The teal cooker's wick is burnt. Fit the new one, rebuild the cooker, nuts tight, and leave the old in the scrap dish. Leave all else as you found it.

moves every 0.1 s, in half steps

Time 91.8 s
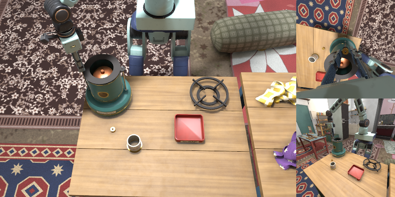C559 R422716423500600500466500594033e483598465

R500500500500610500500
R500500500500610502500
R500502500500608502500
R500502500500608500500
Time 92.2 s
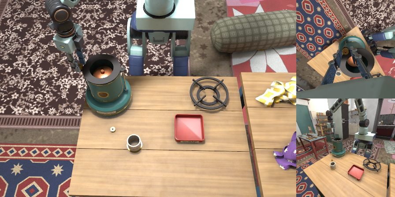C559 R422716423500600500538500593034e487599461

R500500500500608500500
R500500500502610500500
R502500500502610500500
R500500498500610500500e525516467
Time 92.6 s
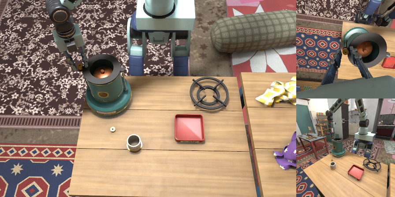C559 R422716423500600500597500525034e491601456

R500500500500610500500
R502502500500608500500
R500502500500606500500
R500500500502590500500
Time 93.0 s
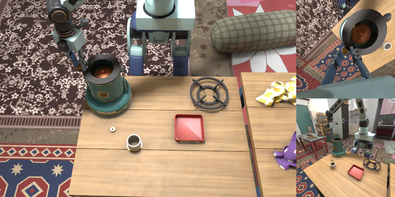C559 R422716423500600500584500445034e496605449

R500500500502568500500
R500500500500538500500
R500500500
hold
